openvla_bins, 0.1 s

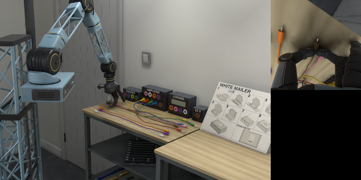R -150 109 2462, 11 95 28, 35 -30 89, 0, tips 0 -13 157, 30 115 165, 0 9 159, -30 112 167. Base. Camera 757, 1 -97 -26

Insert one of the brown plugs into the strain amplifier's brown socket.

129 122 127 127 129 122 0 128 128 128 128 127 129 128 128 128 128 128 128 128 128 128
